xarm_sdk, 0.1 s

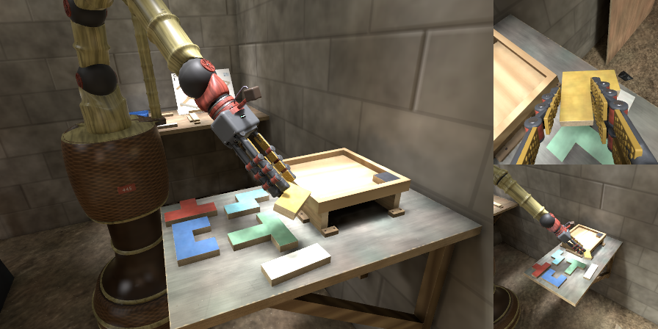R 774 287 151, 59 36 -72, 51 -86 -1, 43. Camera 1201 -7 411, -82 41 -40, 47 88 -6
arm.set_servo_cartesian([774.2, 287.2, 151.3, -179.5, -43.5, 30.6])
arm.set_gripper_position(277)

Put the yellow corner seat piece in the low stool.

arm.set_servo_cartesian([767.8, 333.4, 156.8, -182.4, -45.4, 22.0])
arm.set_gripper_position(213)
